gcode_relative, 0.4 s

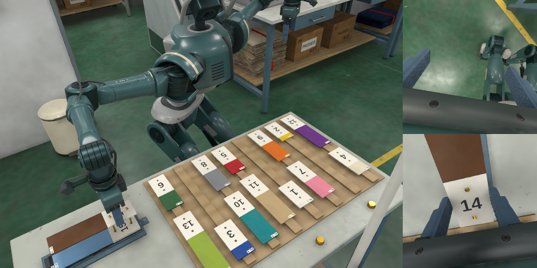R 130 -684 894, -1 -1 -100, -87 50 1, 55. L 273 359 1014, 1 1 -100, 1 -100 -1, 110. Base. Camera 609 -1002 1570, -40 66 -63, 88 48 -6

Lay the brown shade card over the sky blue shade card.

T1 G91 G1 X-0.6 Y-0.7 Z-27.2 A0.0 B0.0 C0.0 S44.8
